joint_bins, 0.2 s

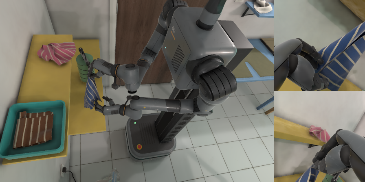R joints 11 5 -54 108 -60 -99 86, 498 -44 361, 55 -17 -82, 60 -60 53, 0, tips 16 40 124, 24 49 124, 6 46 124, -14 43 56. L joints -28 -6 -27 103 52 -6 13, 458 -13 158, 48 -84 -26, -87 -50 0, 33, tips 17 -22 124, 26 -72 125, 6 -72 124, -13 -41 67. Torso joints 817. Base. Camera 456 503 1026, -21 -53 -82, -97 18 14

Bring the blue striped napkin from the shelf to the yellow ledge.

128 128 128 128 128 128 128 0 128 128 128 128 128 128 128 128 128 128 128 128 128 128 128 128 128 128 128 65 128 125 128 128 131 128 128 131 128 128 128 128 128 128 128 128
